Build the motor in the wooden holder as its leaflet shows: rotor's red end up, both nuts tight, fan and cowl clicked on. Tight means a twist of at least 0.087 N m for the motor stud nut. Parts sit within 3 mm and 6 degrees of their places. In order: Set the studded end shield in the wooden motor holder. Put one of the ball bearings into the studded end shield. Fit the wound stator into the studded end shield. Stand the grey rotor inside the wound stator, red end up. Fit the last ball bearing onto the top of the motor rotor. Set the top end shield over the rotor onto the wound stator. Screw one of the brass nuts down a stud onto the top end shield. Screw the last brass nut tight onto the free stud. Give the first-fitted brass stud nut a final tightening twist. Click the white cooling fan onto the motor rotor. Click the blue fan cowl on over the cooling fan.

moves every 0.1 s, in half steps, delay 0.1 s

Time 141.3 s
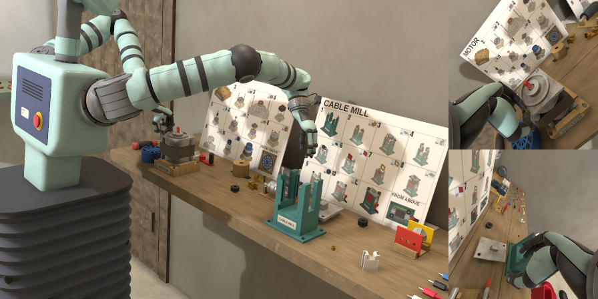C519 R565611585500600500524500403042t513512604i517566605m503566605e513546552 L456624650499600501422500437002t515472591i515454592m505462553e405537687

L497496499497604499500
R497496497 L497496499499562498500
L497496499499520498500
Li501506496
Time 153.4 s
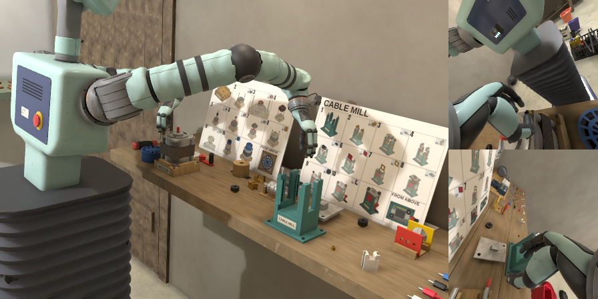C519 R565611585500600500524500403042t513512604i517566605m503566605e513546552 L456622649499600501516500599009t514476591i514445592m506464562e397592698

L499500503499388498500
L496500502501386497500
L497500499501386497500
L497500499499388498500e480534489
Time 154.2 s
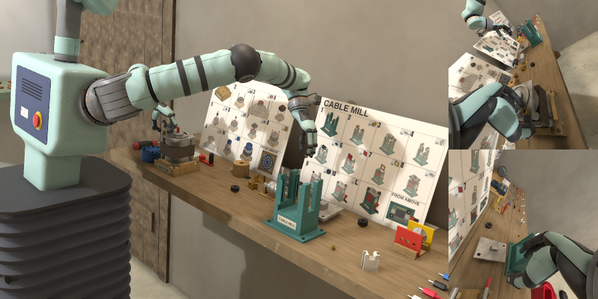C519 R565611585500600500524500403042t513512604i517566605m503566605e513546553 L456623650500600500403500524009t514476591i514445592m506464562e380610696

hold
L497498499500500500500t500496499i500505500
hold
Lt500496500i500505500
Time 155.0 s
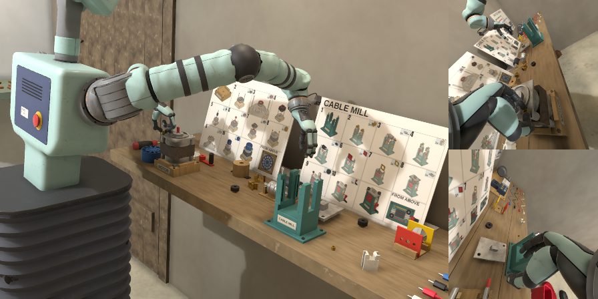C519 R565611585500600500524500403042t513512604i517566605m503566605e513546553 L456623650500600500403500524002t514473590i516452592m506464562e381610696

Lt500496498i500504497m500500499
Lt501492496i501506495m500500497
Lt501491496i502508495
Li502508495m500500497
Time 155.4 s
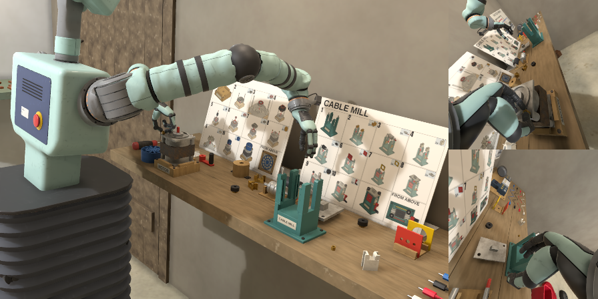C519 R565611585500600500524500403042t513512604i517566605m503566605e513546552 L457623650500600500403500524001t515472589i515453592m506464560e381610696

Lt501492497i502509495m500500497
L497498499500526500500t500495498i500507496
L497500499500572500500t500497499i498504498m500500497
L497500499500604500500t501496498i498505497
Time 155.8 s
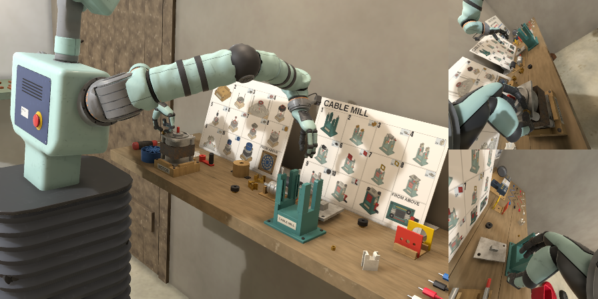C519 R565611585500600500524500403042t513512604i517566605m503566605e513546552 L456623650499600500408499539000t514471590i518454592m506464557e380610696

L498500501499614498500t501495498i500506497m500500497
L500500500499614498500t501494497i501507496e548458506
L499500498500612500500t501493497i501508496
L499500498500614500500t501492497m500499499
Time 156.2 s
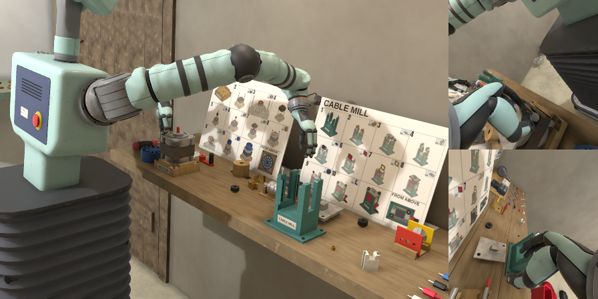C519 R565611585500600500524500403042t513512604i517566605m503566605e513546553 L456623649500600500469500595001t515472590i516453591m506464554e386603698

L499500498500614500500t501491496i502509495
L499500498500614500500t500491496m500499499
L498500496500614500500
L497500497503614501500
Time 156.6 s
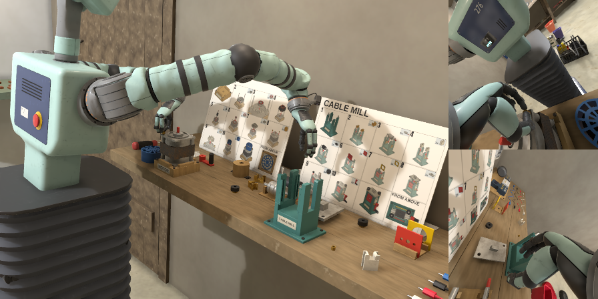C519 R565611585500600500524500403042t513512604i517566605m503566605e513546553 L456623649500600499552500585001t515472590i518454591m506463553e402587696

L497500497503614501500e573416452
L497498497502616499500
L497498497502616499500
L497500497503614501500
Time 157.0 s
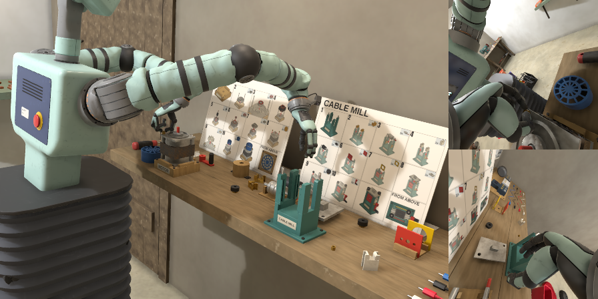C519 R565611585500600500524500403042t513512604i517566605m503566605e513546552 L456623650501600499599499515001t515472590i518454591m506462553e417568687

L497500497503614501500
L497498497502616499500
L497498499502616499500e506452474
L496500500501614502500
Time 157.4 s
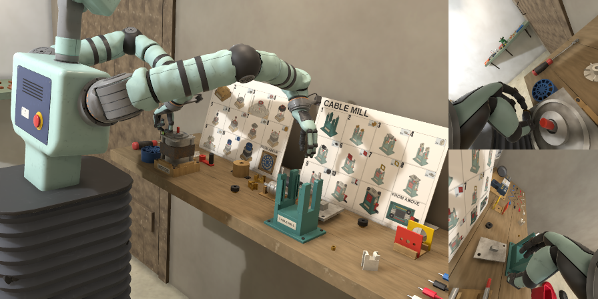C519 R565611585500600500524500403042t513512604i517566605m503566605e513546552 L456623650501600500576499435001t515471590i518453592m506462553e423551677

L496500500500614500500
L496500500500614500500
L496500502502616499500
L498498501500616500500e454476535
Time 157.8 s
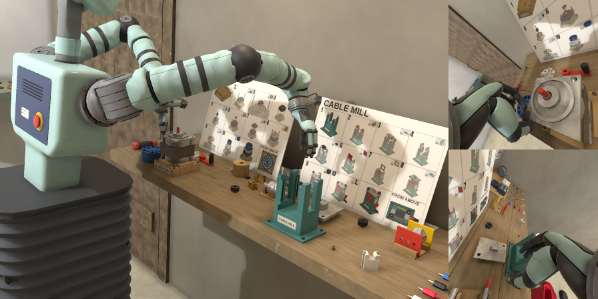C519 R565611585500600500524500403042t513512604i517566605m503566605e513546552 L456623650500600500499500400001t515471589i518453592m506462553e419542676

L498498501500614500500
L496500502500614500500t502492497
L498500501500614500500
L497500499500614500500
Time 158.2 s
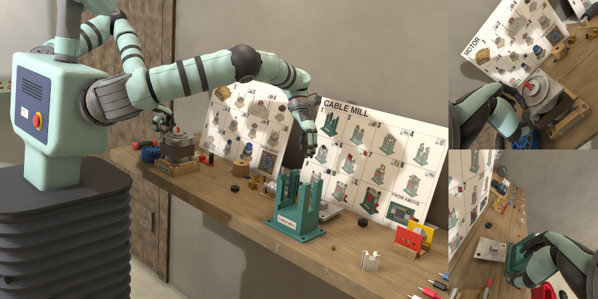C519 R565611585500600500524500403042t513512604i517566605m503566605e513546552 L456623650500600500423500436001t514471589i518453592m506462553e407537685

L497500499500614500500
L496498502499588498500
L496498502499542498500
L498500501497512499500
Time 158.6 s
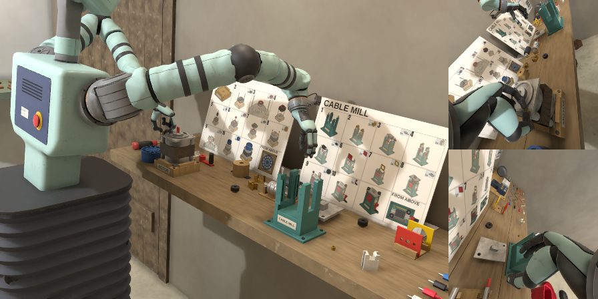C519 R565611585500600500524500403042t513512604i517566605m503566605e513546552 L457623650500600501400500502001t515471590i518453592m506462553e391539696

hold
L496500502500500500500
Lt501496498i499505497
L496498502t500501500i500501500
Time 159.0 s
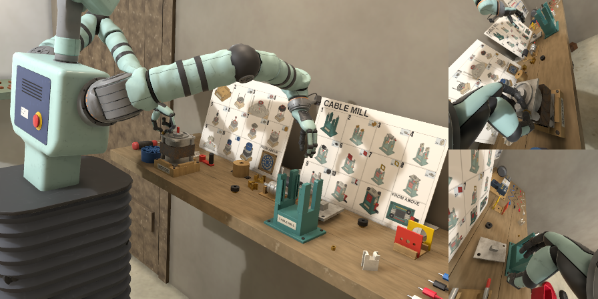C519 R565611585500600500524500403042t513512604i517566605m503566605e513546552 L457623650500600500400500504001t515471590i518453592m506462553e390539696

L496496502i500499500
Lt500502500i501498500
L496496500500474500500t500503500i501497500
L496494500500428500500t500504500i501497500
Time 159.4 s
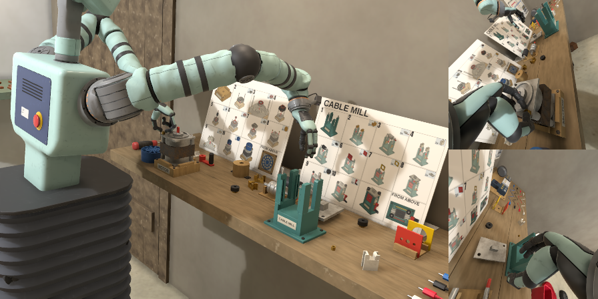C519 R565611585500600500524500403042t513512604i517566605m503566605e513546552 L456623651500600500400500501003t515472590i518452592m506462553e389538696

L497494499500398500500t500504500i499493500m500501503e575490457
L497494497502388499500t500502501i498494500m500501506
L497494497503386501500i497496500m500502506
L495496498503384501500m500500505
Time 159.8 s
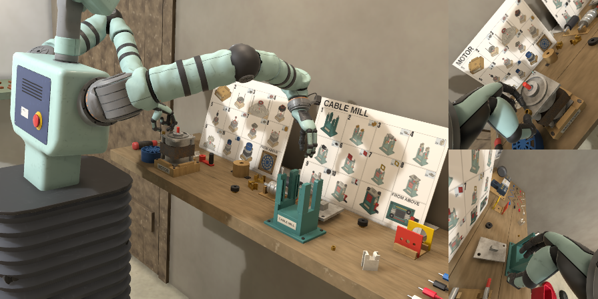C519 R565611585500600500524500403042t513512604i517566605m503566605e513546552 L456622650500600499427499432009t515476590i517446592m506464557e403537689

L495496498502384499500i498500500m499500504
L495498498502386499500
L495498498501386502500
L497498497501386502500e536542483
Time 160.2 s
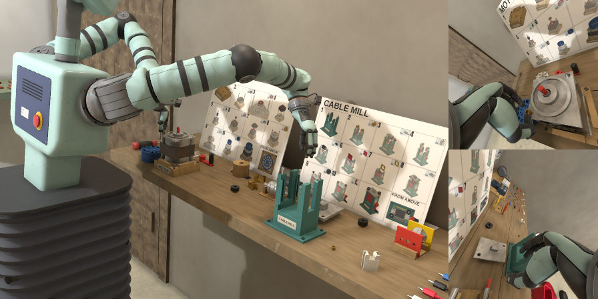C519 R565611585500600500524500403042t513512604i517566605m503566605e513546552 L455622650500600499505499400009t515476591i515445592m505464562e417539677

L498498496501386502500
L497498497500388500500
L497498497500388500500
L497498499500388500500e495564530
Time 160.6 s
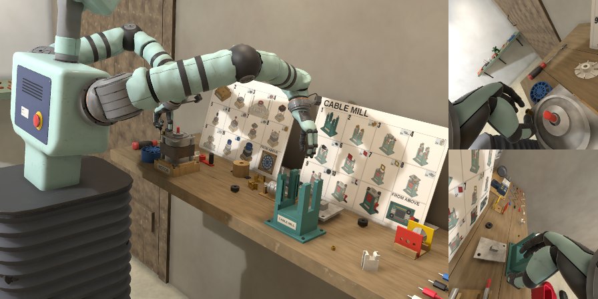C519 R565611585500600500524500403042t513512604i517566605m503566605e513546552 L455622649500600500580500440009t515476591i515445592m505464562e422548676

L497498499500388500500
L498500501500388500500
L500500500500388500500
L500498500500388500500e449590550
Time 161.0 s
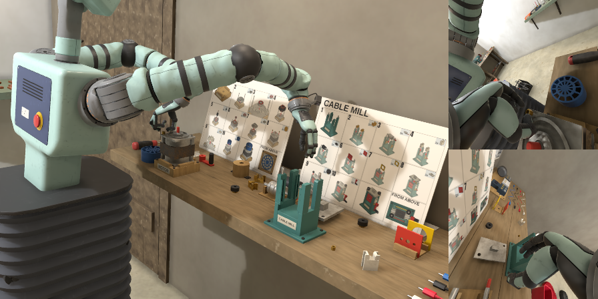C519 R565611585500600500524500403042t513512604i517566605m503566605e513546552 L456622649500600500598500522009t515476591i515445592m505464562e419563684

L498498501500388500500
L498500501499388498500
L498500501499386498500
L499500503499386498500
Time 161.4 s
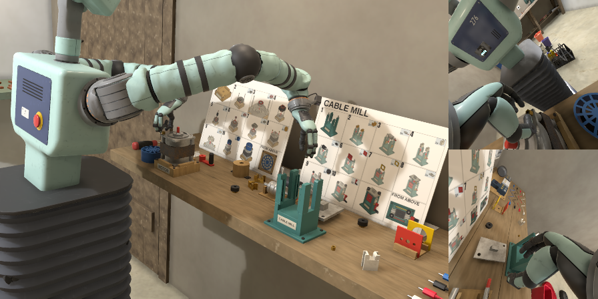C519 R565611585500600500524500403042t513512604i517566605m503566605e513546552 L456622649499600500547500588009t515476591i515445592m505464562e406582695

L499500503499386498500e421580514
L499500503501386497500
L498500501501388497500
L498500501499388498500e444554495
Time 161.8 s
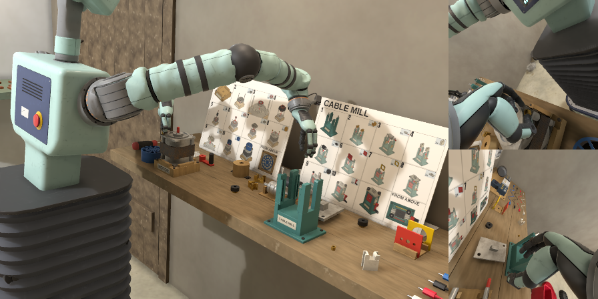C519 R565611585500600500524500403042t513512604i517566605m503566605e513546552 L456623650499600501463499593009t515476591i515445592m505464562e389599699

L498498501499386498500
L498500501501386497500e480532489
L497498499501412497500e499530483
L499496498499460498500
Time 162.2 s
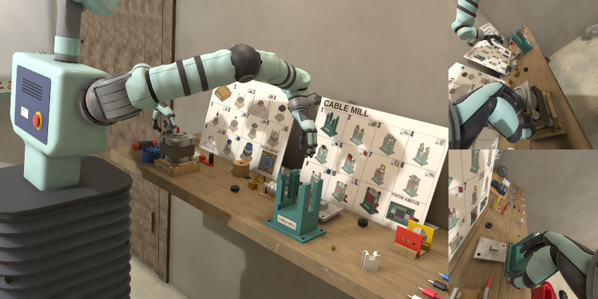C519 R565611585500600500524500403042t513512604i517566605m503566605e513546552 L456623650500600500406500534009t515476591i515445592m505464562e380608698

L499496498
L497498499502500499500
L497498499
hold
